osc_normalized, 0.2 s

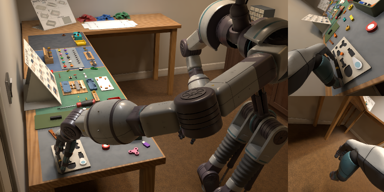R 75 -415 515, 0 -1 -100, 50 -86 1, 60, tips 21 18 153, 30 98 155, 6 98 154. L 850 85 881, 32 6 -95, -16 99 1, 59, tips 21 -5 153, 21 -112 155, 8 -56 79. Base. Camera 806 1131 1676, -24 -86 -45, -97 26 2

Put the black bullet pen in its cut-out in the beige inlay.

[0.000, 0.000, 0.000, 0.000, 0.000, 0.000, -0.01, 0.000, 0.000, 0.000, 0.000, 0.000, 0.000, 0.000, 0.000, 0.000, 0.002, 0.004, -0.009, 0.000, 0.000, 0.000, 0.26, 0.000, 0.000, 0.000, 0.000, 0.000, 0.000, 0.000, 0.000, 0.000, 0.000, 0.000, 0.000]
